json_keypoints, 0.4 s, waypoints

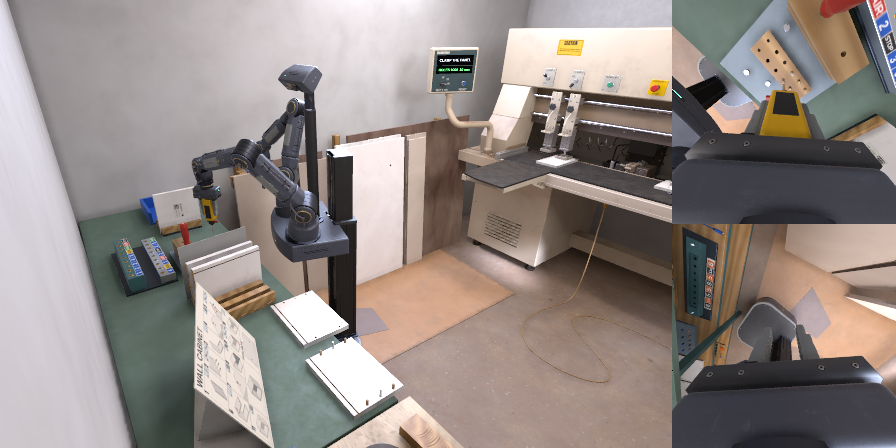R 151 -417 157, 0 0 -100, -71 -71 0, 34. L 458 -6 207, 0 -1 -100, 89 -46 0, 42. Base. Camera 397 1768 946, -26 -86 -43, -96 29 -1
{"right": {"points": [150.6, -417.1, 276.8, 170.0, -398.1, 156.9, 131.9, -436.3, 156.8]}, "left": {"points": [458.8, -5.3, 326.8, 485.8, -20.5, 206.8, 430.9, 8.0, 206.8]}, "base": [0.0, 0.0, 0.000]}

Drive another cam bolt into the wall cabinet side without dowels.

{"right": {"points": [151.1, -417.1, 276.8, 170.6, -398.3, 156.9, 132.4, -436.4, 156.8]}, "left": {"points": [458.8, -5.4, 339.6, 481.7, -16.9, 219.5, 435.7, 7.1, 219.6]}, "base": [0.1, 0.2, 0.000]}
